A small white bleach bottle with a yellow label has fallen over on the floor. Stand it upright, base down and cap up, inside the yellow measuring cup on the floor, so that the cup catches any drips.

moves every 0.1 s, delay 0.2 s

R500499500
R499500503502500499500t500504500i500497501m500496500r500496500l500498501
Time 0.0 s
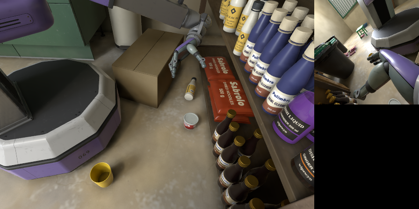C549 R528595372520534408403518486093t515490622i521603619m504605623r487605619l472601598e523566418

R498501508505499498500t500507500i500494502m500493500r500493500l500495503
R497501514509499498500t500510500i500491503m500490500r500490500l500493504
R497502519512499497500t500504500i500498500m500499500r500495500l500496502
R498503523515499496500t501519501i500491502m500494501r500495500l500496502
R499503526517498495500t500502500i500498501m500498500r500499500l500499500
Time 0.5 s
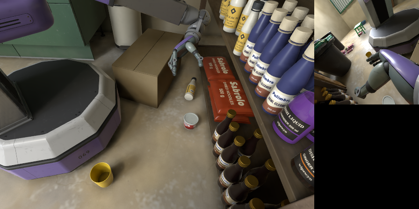C549 R527596378522544413404523487083t515499622i521596621m504597623r488596620l472595602e521561421

R500504527519498495500t500500499i500497501m500496500r500498500l500498501
R501503527519499495500t500505500i500495501
R503504527519500496500t501521498i499488501m500495500
R504504527518500496500t500501500i500499500m500499500
R505504526518500497500t500490500i500506499
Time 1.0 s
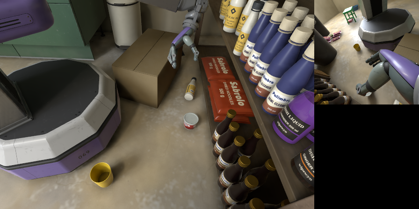C549 R528599393528567431406534494062t515513622i521587623m504592623r488594620l472593603e518550424

R506505526519501497500
R507505526519501497500
R506505526519500496500
R505505526519500496500
R505505526519500496500
